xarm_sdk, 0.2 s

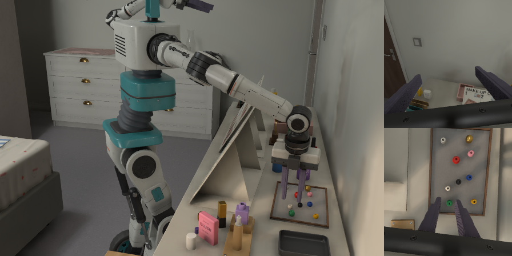R 268 -715 67, 11 12 -99, 70 -71 -1, 33. L 444 255 570, 89 -35 -29, -32 -93 14, 128. Base. Camera -429 -1552 640, 38 87 -33, 92 -40 1
right.set_servo_cartesian([267.6, -715.3, 67.4, -179.4, -9.4, 44.4])
right.set_gripper_position(221)
left.set_servo_cartesian([443.8, 254.8, 570.4, 153.5, -71.1, 6.2])
left.set_gripper_position(850)
base.move(0.0, 0.0, 0.0)

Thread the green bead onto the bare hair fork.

right.set_servo_cartesian([262.2, -724.2, 48.9, -179.7, -8.8, 43.9])
left.set_servo_cartesian([444.1, 254.9, 570.3, 153.5, -71.1, 6.1])
base.move(-0.2, -0.1, 0.0)
